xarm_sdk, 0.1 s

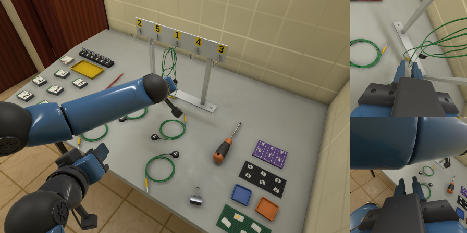R 375 96 974, 67 51 -54, 74 -51 43, 22. L 706 183 901, 62 41 -67, 77 -49 42, 20. Camera 269 -224 1424, 52 42 -74, 65 -76 2
right.set_servo_cartesian([375.3, 95.6, 973.8, 141.5, -46.1, 85.1])
right.set_gripper_position(199)
left.set_servo_cartesian([706.1, 183.3, 900.6, 148.0, -37.8, 78.7])
left.set_gripper_position(180)

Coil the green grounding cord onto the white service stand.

right.set_servo_cartesian([375.4, 95.8, 973.7, 141.5, -46.1, 85.1])
left.set_servo_cartesian([714.3, 188.4, 896.1, 148.0, -37.8, 78.6])
